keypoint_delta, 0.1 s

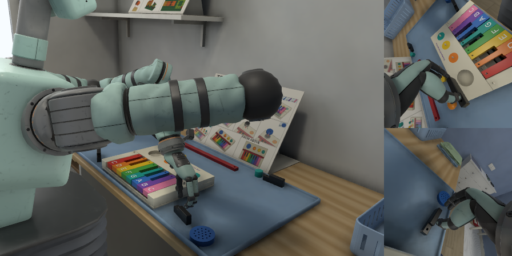R 0 408 687, 0 100 0, 50 0 -87, 35, tips 13 15 104, 17 63 105, 3 63 105. L -90 366 1033, -32 92 25, -73 -40 55, 29, tips 13 -10 104, 13 -65 105, 5 -37 53. Base. Camera 474, 1 32 95, 100 -4 0

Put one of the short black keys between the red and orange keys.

R500500500t500500500i500500500m500500500 L475500477539507517504495519t501483497i502517497m500500501 B500500500
